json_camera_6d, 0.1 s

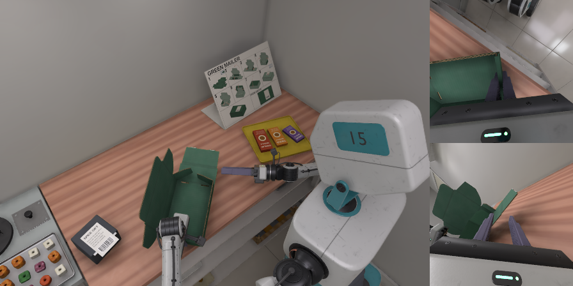R 41 112 1275, -99 -3 13, 13 0 99, 44. L -110 356 1130, 6 43 90, -18 89 -42, 9. Base. Camera 1108, 0 -67 -74
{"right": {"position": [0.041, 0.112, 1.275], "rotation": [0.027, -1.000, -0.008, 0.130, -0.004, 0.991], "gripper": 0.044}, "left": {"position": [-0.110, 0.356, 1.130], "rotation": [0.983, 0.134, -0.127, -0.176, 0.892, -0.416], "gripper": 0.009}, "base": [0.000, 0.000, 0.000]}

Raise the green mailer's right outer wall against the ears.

{"right": {"position": [0.009, 0.109, 1.279], "rotation": [0.026, -1.000, -0.008, 0.129, -0.005, 0.992], "gripper": 0.044}, "left": {"position": [-0.110, 0.356, 1.130], "rotation": [0.983, 0.135, -0.127, -0.176, 0.894, -0.413], "gripper": 0.000}, "base": [0.000, 0.000, 0.000]}
